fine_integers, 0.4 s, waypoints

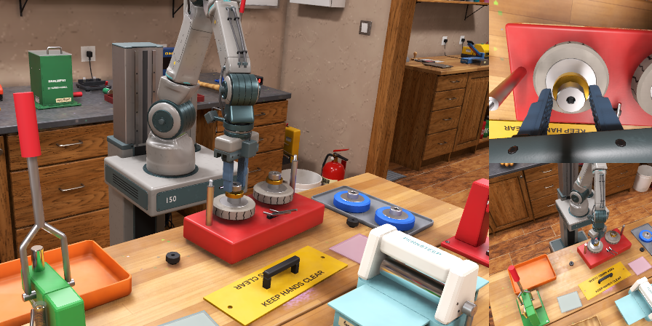R 439 -61 145, 0 0 -100, -25 97 0, 41. Base. Camera 1319 -788 599, -72 61 -33, 63 77 7
43934,-6109,14505,-3915,31147,-61,4078,0,0,0

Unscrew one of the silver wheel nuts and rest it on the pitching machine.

43909,-6138,14434,-2810,31267,-59,4077,-1,0,-4
